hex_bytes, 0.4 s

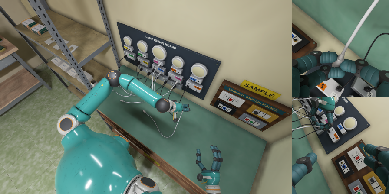R 240 764 179, 2 -7 100, 52 -85 -7, 79, tips 0 -48 146, 12 47 147, -12 48 147. L 176 819 445, 58 75 31, -81 52 26, 0, tips 0 8 130, 12 -12 131, -12 0 128. Base. Camera 1024, -6 83 55, 100 7 0

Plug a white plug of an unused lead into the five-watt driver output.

8008008008008008005E88008008008008008008008008005926EAB3B89DA4A6EEFFF800800800800800800800800800800800800
